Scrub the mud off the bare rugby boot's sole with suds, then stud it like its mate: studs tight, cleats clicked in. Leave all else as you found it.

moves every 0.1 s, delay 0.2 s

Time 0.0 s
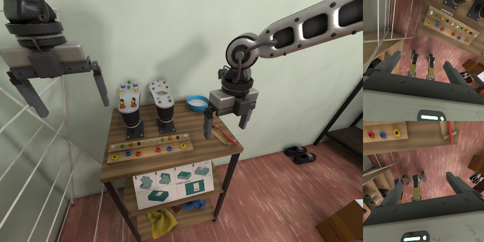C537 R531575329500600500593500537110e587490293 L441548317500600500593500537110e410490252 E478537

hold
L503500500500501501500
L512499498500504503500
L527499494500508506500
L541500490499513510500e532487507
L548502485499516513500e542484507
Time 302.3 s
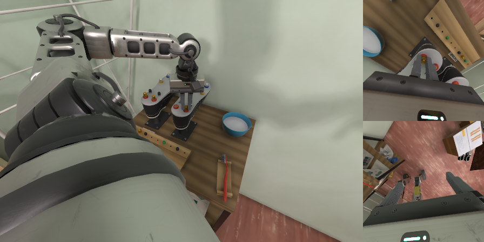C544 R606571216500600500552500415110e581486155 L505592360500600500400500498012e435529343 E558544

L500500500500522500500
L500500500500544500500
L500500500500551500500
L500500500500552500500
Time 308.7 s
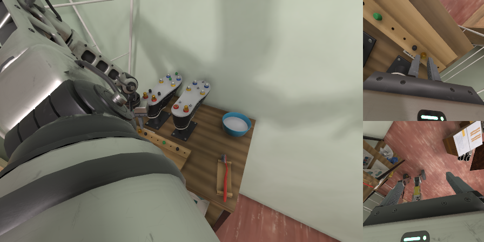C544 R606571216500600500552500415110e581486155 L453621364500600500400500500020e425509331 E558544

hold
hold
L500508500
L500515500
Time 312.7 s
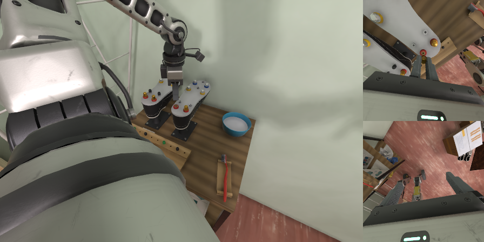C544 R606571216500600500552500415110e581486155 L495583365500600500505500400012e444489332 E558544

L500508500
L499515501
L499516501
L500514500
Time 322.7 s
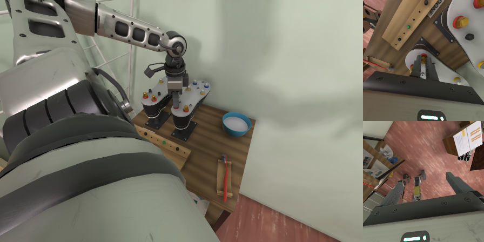C544 R606571216500600500552500415110e581486155 L495592365500600500520500598012e433511338 E558544

L500499500500552500500
L500499500500553500500
L500499500500553500500
L500499500500553500500
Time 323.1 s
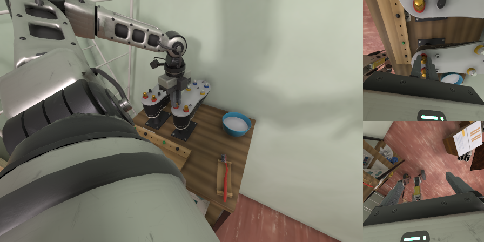C544 R606571216500600500552500415110e581486155 L495592365500600500589500546012e433513338 E558544

L500499500500553500500
L500499500500552500500
L500499500500552500500
L500499500500549500500
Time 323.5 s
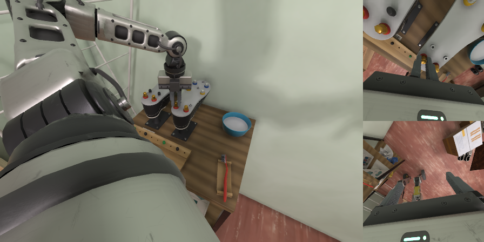C544 R606571216500600500552500415110e581486155 L495592365500600500595500468012e432514338 E558544

L500499500500533500500
L500499500500514500510
L500499500500504500508
hold
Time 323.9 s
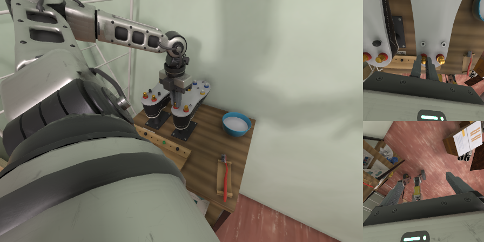C544 R606571216500600500552500415110e581486155 L495592365500600500575500434022e432515338 E558544

hold
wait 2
L500500500500477500500
L500500500500455500500
L500500500500448500500
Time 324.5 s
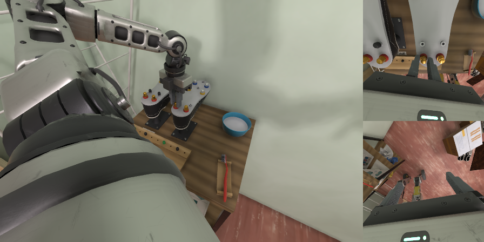C544 R606571216500600500552500415110e581486155 L495591365500600500577500436020e432515338 E558544

L500500500500447500500
L500500500500447500500
L500500500500447500500
L500500500500447500500
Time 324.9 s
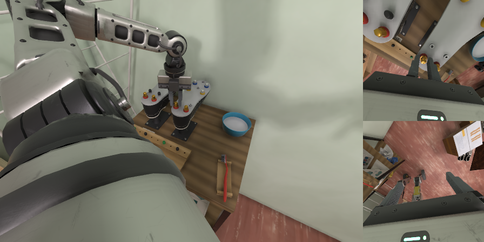C544 R606571216500600500552500415110e581486155 L495591365500600500598500520020e433513338 E558544

L500500500500447500500
L500500500500447500500
L500500500500447500500
L500500500501447500500
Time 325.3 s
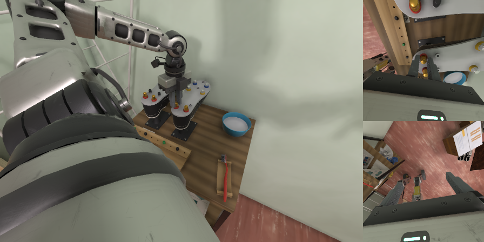C544 R606571216500600500552500415110e581486155 L495591365500600500553500585020e433512338 E558544

L500500500501447500500
L500500500500447500500
L500500500500447500500
L500500500500447500500
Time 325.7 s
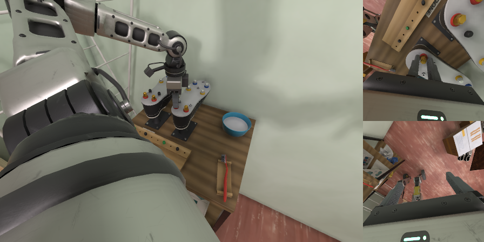C544 R606571216500600500552500415110e581486155 L495592365500600500476500597020e434510338 E558544

L500500500500447500500
L500500500500447500500
L500500500500447500500
L500500500500447500500
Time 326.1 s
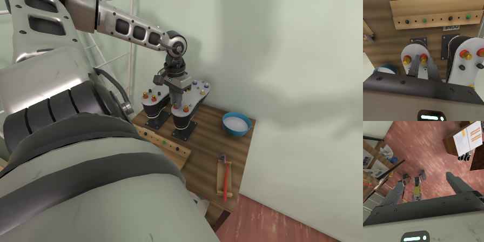C544 R606571216500600500552500415110e581486155 L495592365500600500413500550020e435507338 E558544

L500500500500447500500
L500500500500447500500
L500500500500447500500
L500500500500447500500
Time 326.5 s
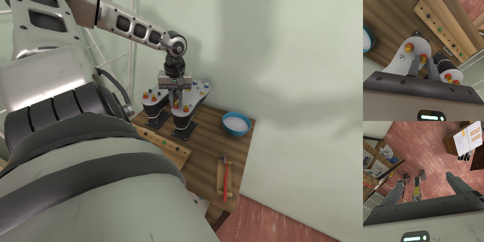C544 R606571216500600500552500415110e581486155 L495592365500600500404500472020e437504337 E558544

L500500500500447500500
L501500500500447500500
L500500500500451500500
L500500500500470500500
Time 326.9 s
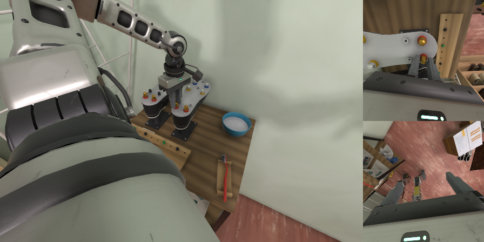C544 R606571216500600500552500415110e581486155 L495592365500600500454500411020e440499337 E558544

L500500500500490500500
hold
L500500500500500500480
hold
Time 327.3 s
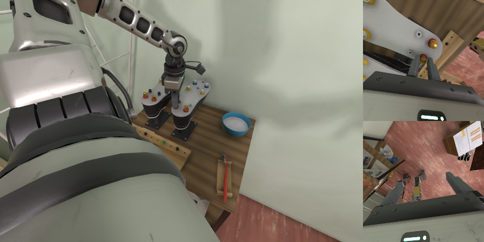C544 R606571216500600500552500415110e581486155 L495592365500600500480500402020e442498336 E558544

hold
hold
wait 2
L500500500500522500500
L500500500500545500500
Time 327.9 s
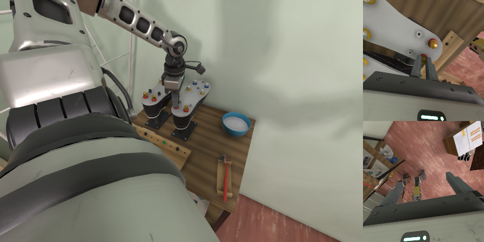C544 R606571216500600500552500415110e581486155 L495592365500600500480500402012e442498336 E558544

L500500500500552500500
L500500500500552500500
L500500500500553500500
L500500500500553500500
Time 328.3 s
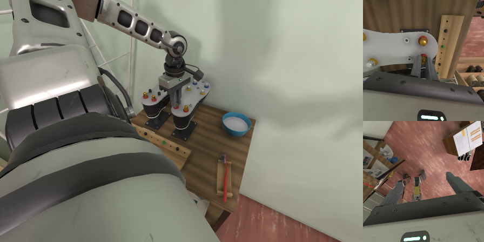C544 R606571216500600500552500415110e581486155 L495592365500600500420500441012e438502337 E558544

L500500500500552500500
L500500500500552500500
L500500500500553500500
L500500500500553500500
